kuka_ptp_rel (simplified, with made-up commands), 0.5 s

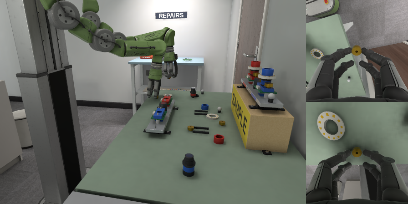R joints -46 21 23 43 148 112 -81, 402 169 23, -12 0 -99, 1 -100 0, 28, tips 19 -22 147, 18 22 147, -18 23 147, -18 -23 147. L joints 29 -10 51 60 145 119 6, 475 394 85, 12 -3 -99, 26 97 0, 20, tips 19 17 147, 18 -19 147, -18 -14 146, -18 14 145. Torso joints 812. Base. Camera 647 -929 366, -21 92 -33, 98 21 -2

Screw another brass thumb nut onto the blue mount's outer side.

R: PTP_REL {A1 0.01, A2 0.10, A3 -0.17, A4 -0.12, A5 0.13, A6 -0.26, A7 0.11}
R: GRIP(4.2)
R: SET_thumb({thumb_x 0.0, thumb_y 11.9, thumb_z -3.9})
R: SET_index({index_x 0.0, index_y -15.6, index_z -5.4})
R: SET_middle({middle_x 0.0, middle_y -16.8, middle_z -5.7})
R: SET_ring({ring_x 0.0, ring_y 16.8, ring_z -5.7})
L: GRIP(5.2)
L: SET_middle({middle_x 0.0, middle_y -1.0, middle_z 0.3})
L: SET_ring({ring_x 0.0, ring_y 1.0, ring_z 0.3})
